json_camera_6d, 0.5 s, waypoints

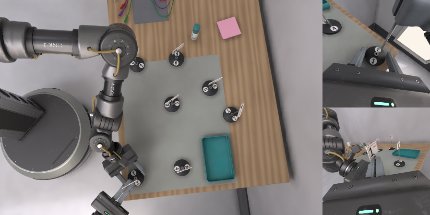R -100 244 880, 63 -77 12, 78 62 -9, 3. L -93 250 988, 49 74 47, -80 59 -9, 59. Camera 1037, 0 -15 -99
{"right": {"position": [-0.100, 0.244, 0.880], "rotation": [0.003, -0.154, -0.988, 0.781, 0.618, -0.094], "gripper": 0.003}, "left": {"position": [-0.093, 0.250, 0.988], "rotation": [0.343, 0.331, -0.879, -0.803, 0.589, -0.091], "gripper": 0.059}}

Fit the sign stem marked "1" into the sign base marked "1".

{"right": {"position": [-0.096, 0.244, 0.908], "rotation": [0.004, -0.155, -0.988, 0.779, 0.620, -0.094], "gripper": 0.000}, "left": {"position": [-0.094, 0.252, 0.993], "rotation": [0.341, 0.331, -0.880, -0.804, 0.587, -0.091], "gripper": 0.049}}
